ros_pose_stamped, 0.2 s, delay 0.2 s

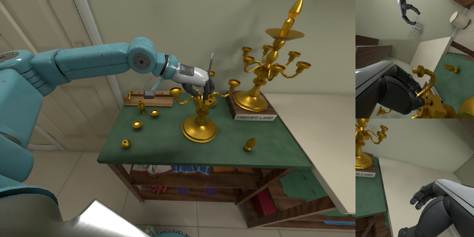R 455 -332 295, 5 12 -99, 91 -41 0, 52, tips 15 13 124, 24 80 125, 6 80 125. L 537 116 223, 45 -22 -87, -21 92 -34, 2, tips 15 -38 124, 23 -54 126, 6 -56 125. Base. Camera 171 34 490, 63 30 -72, 43 -90 0
right_pose: {position: {x: 0.4548, y: -0.3318, z: 0.2946}, orientation: {x: -0.838, y: -0.542, z: -0.055, w: 0.037}}
right_gripper: {position: 0.0524}
right_thumb: {thumb_x: 0.0153, thumb_y: 0.0129, thumb_z: 0.1244}
right_index: {index_x: 0.0241, index_y: 0.0804, index_z: 0.1253}
right_middle: {middle_x: 0.0059, middle_y: 0.0800, middle_z: 0.1252}
left_pose: {position: {x: 0.5375, y: 0.1161, z: 0.2228}, orientation: {x: -0.140, y: 0.956, z: -0.145, w: 0.213}}
left_gripper: {position: 0.0024}
left_thumb: {thumb_x: 0.0151, thumb_y: -0.0377, thumb_z: 0.1241}
left_index: {index_x: 0.0233, index_y: -0.0544, index_z: 0.1259}
left_middle: {middle_x: 0.0057, middle_y: -0.0559, middle_z: 0.1253}
base: {forward: 0.0000, left: 0.0000, turn_left: 0.000}

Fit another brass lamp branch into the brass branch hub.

right_pose: {position: {x: 0.4545, y: -0.3318, z: 0.2946}, orientation: {x: -0.838, y: -0.542, z: -0.055, w: 0.037}}
right_gripper: {position: 0.0523}
right_thumb: {thumb_x: 0.0154, thumb_y: 0.0128, thumb_z: 0.1244}
right_index: {index_x: 0.0241, index_y: 0.0806, index_z: 0.1253}
right_middle: {middle_x: 0.0059, middle_y: 0.0796, middle_z: 0.1251}
left_pose: {position: {x: 0.5378, y: 0.1183, z: 0.2201}, orientation: {x: -0.140, y: 0.956, z: -0.145, w: 0.213}}
left_gripper: {position: 0.0000}
left_thumb: {thumb_x: 0.0168, thumb_y: -0.0509, thumb_z: 0.1198}
left_index: {index_x: 0.0219, index_y: -0.0479, index_z: 0.1234}
left_middle: {middle_x: 0.0062, middle_y: -0.0508, middle_z: 0.1229}
base: {forward: 0.0001, left: 0.0000, turn_left: 0.000}
